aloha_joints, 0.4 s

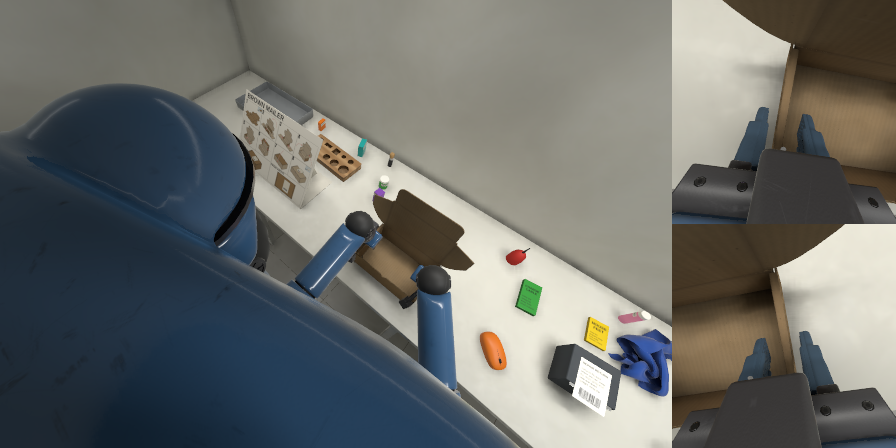R joints -36 1 98 -14 -82 37, 453 -8 86, 37 -2 -93, -2 -100 1, 35. L joints 1 -10 109 0 -77 -2, 457 224 87, 37 1 -93, -2 -100 -2, 35. Torso joints 781. Base. Camera 78 44 890, 37 33 -87, 66 -75 0
[0.022, -0.172, 1.898, 0.000, -1.343, -0.043, 0.37, -0.630, 0.012, 1.708, -0.238, -1.424, 0.646, 0.37, 0.781, 0.000, 0.000, 0.000]

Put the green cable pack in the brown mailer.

[0.012, -0.172, 2.095, 0.005, -1.607, -0.023, 0.79, -0.559, -0.104, 1.973, -0.176, -1.585, 0.542, 0.37, 0.781, 0.000, 0.000, 0.000]
